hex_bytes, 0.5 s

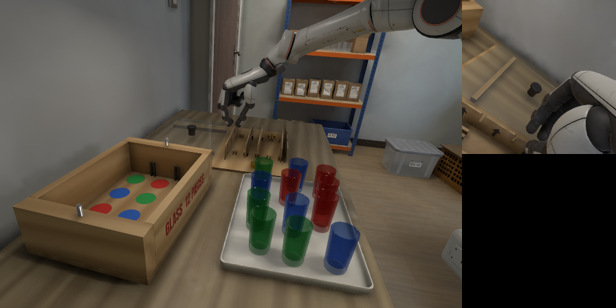R 28 292 898, -8 100 1, -98 -8 17, 8, tips 22 52 177, 33 81 178, 9 81 178, -14 57 94, -30 55 85. Base. Camera 376, 2 42 91, 100 -6 0

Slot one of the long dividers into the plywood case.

8037E6923800800800F04800800800800800800800800800800800800800800800800800800
